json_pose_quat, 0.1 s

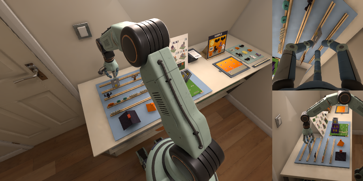R 572 90 147, 0 0 -100, 100 -1 0, 26, tips 0 -21 146, 18 10 147, -18 10 146. Base. Camera 37 178 709, 51 -26 -82, -45 -89 0
{"arm": {"position": [0.572, 0.090, 0.147], "rotation": [0.000, 0.709, 0.705, -0.001], "gripper": 0.026, "thumb": [0.000, -0.021, 0.146], "index": [0.018, 0.010, 0.147], "middle": [-0.018, 0.010, 0.146]}, "base": [0.000, 0.000, 0.000]}

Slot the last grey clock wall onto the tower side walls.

{"arm": {"position": [0.571, 0.091, 0.134], "gripper": 0.017, "thumb": [0.000, -0.016, 0.146], "index": [0.013, 0.008, 0.147], "middle": [-0.014, 0.008, 0.146]}}
